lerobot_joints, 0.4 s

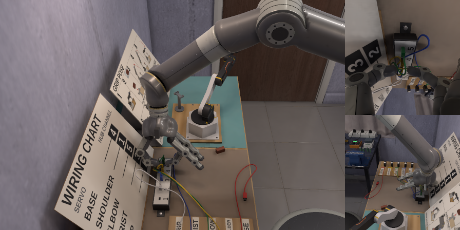R joints -18 63 -11 70 19 70 130, 676 240 60, -17 35 -92, -94 -35 4, 21, tips 0 -24 158, 30 125 157, 0 20 160, -30 124 157. Torso joints 872. Camera 321 830 888, 34 -66 -66, -91 -42 -5
{"j1.pos": -18.5, "j2.pos": 62.8, "j3.pos": -10.9, "j4.pos": 70.2, "j5.pos": 18.9, "j6.pos": 69.8, "j7.pos": 130.2, "grip.pos": 14, "thumb_x.pos": 0.0, "thumb_y.pos": -23.8, "thumb_z.pos": 158.2, "index_x.pos": 30.3, "index_y.pos": 124.8, "index_z.pos": 156.7, "middle_x.pos": 0.0, "middle_y.pos": 20.5, "middle_z.pos": 160.0, "ring_x.pos": -30.3, "ring_y.pos": 124.2, "ring_z.pos": 157.3, "t1.pos": 872.4}

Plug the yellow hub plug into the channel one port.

{"j1.pos": -18.4, "j2.pos": 62.8, "j3.pos": -10.7, "j4.pos": 71.4, "j5.pos": 19.6, "j6.pos": 68.6, "j7.pos": 129.8, "grip.pos": 8, "thumb_x.pos": 0.0, "thumb_y.pos": -20.5, "thumb_z.pos": 156.9, "index_x.pos": 30.3, "index_y.pos": 121.3, "index_z.pos": 159.7, "middle_x.pos": 0.0, "middle_y.pos": 13.1, "middle_z.pos": 158.0, "ring_x.pos": -30.3, "ring_y.pos": 121.8, "ring_z.pos": 159.2, "t1.pos": 872.4}
